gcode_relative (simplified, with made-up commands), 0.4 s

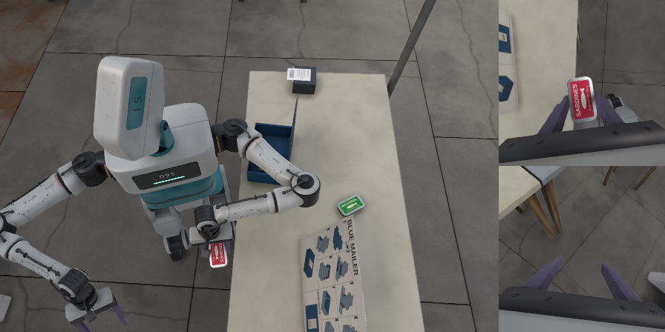R 499 -311 950, 41 0 -91, 20 -97 9, 96. L 353 90 989, 11 0 -99, -13 -99 -2, 60. Base. Camera 720 149 2208, -48 9 -87, 25 97 -3

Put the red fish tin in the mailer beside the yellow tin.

T1 G91 G1 X0.3 Y0.7 Z-0.3
T2 G91 G1 X-0.2 Y1.0 Z0.5 A0.0 B0.0 C0.0 S53.6
M100 (base) -7.2 -0.2 7.5
